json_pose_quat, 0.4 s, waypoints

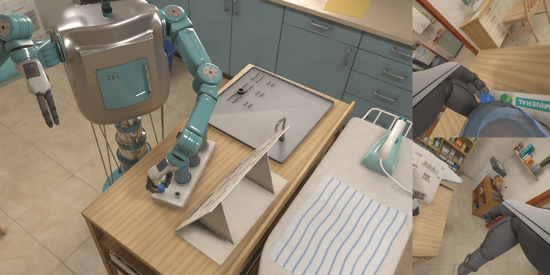R 442 -273 443, 0 0 -100, 100 0 0, 96, tips 15 -12 123, 21 106 124, 4 106 125. L 541 -23 66, 0 0 -100, 4 100 0, 18, tips 15 -29 124, 24 -62 126, 6 -63 125. Base. Camera 1342 -221 1142, -63 29 -72, 43 90 0
{"right": {"position": [0.442, -0.273, 0.443], "rotation": [0.000, 0.706, 0.708, 0.001], "gripper": 0.096, "thumb": [0.015, -0.012, 0.123], "index": [0.021, 0.106, 0.124], "middle": [0.004, 0.106, 0.125]}, "left": {"position": [0.541, -0.023, 0.066], "rotation": [0.001, -0.020, -1.000, 0.001], "gripper": 0.018, "thumb": [0.015, -0.029, 0.124], "index": [0.024, -0.062, 0.126], "middle": [0.006, -0.063, 0.125]}, "base": [0.000, 0.000, 0.000]}

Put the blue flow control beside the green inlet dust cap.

{"left": {"position": [0.541, -0.024, 0.057], "gripper": 0.004, "thumb": [0.017, -0.044, 0.121], "index": [0.022, -0.053, 0.123], "middle": [0.006, -0.058, 0.123]}}
